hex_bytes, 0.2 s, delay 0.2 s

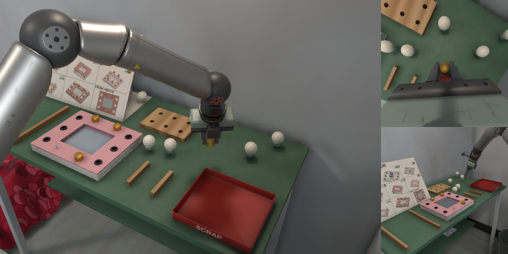R 76 604 789, 3 93 36, 100 -6 6, 24. Base. Camera 702, 2 58 81, 100 -3 0

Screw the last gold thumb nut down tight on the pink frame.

8BF51885A93880D613E29800800800
